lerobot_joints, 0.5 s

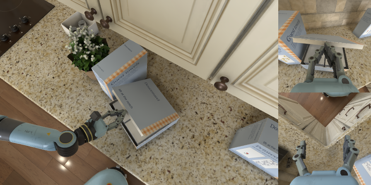R joints 29 0 86 0 -115 0, 514 -241 186, 0 0 -100, 0 100 0, 104. L joints -46 35 134 -42 -50 -99, 320 416 221, 83 40 -39, 44 -90 2, 0. Torso joints 705. Camera 358 204 931, 5 37 -93, 98 -20 -2
{"right_j1.pos": 29.3, "right_j2.pos": 0.0, "right_j3.pos": 85.6, "right_j4.pos": 0.0, "right_j5.pos": -114.9, "right_j6.pos": 0.0, "right_grip.pos": 100, "left_j1.pos": -45.8, "left_j2.pos": 35.3, "left_j3.pos": 133.9, "left_j4.pos": -41.7, "left_j5.pos": -50.2, "left_j6.pos": -99.4, "left_grip.pos": 0, "t1.pos": 704.7}

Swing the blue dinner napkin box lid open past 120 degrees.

{"right_j1.pos": 29.4, "right_j2.pos": 0.0, "right_j3.pos": 85.6, "right_j4.pos": -0.1, "right_j5.pos": -114.9, "right_j6.pos": 0.0, "right_grip.pos": 100, "left_j1.pos": -34.7, "left_j2.pos": 38.6, "left_j3.pos": 129.7, "left_j4.pos": -54.3, "left_j5.pos": -50.2, "left_j6.pos": -91.1, "left_grip.pos": 0, "t1.pos": 704.7}
